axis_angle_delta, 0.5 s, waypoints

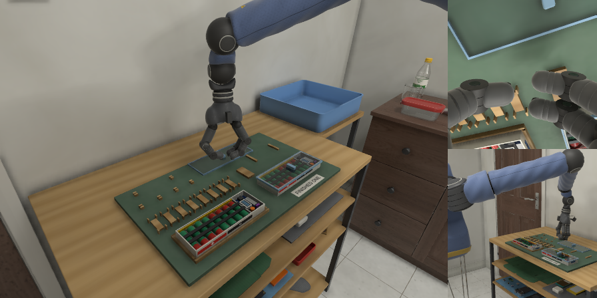R 800 -212 70, -16 8 -98, -42 -91 0, 15, tips 0 -20 159, 15 18 160, -15 18 160. Base. Camera 288 308 520, 61 -61 -50, -70 -71 1

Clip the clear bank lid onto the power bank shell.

position: 7.2 -4.9 -1.1; rotation: -0.10 -0.39 0.92 23.4; gripper: 1.5; thumb: 0.0 0.0 0.0; index: 0.0 0.0 0.1; middle: 0.0 0.0 0.0
base: 0.0 0.0 0.0
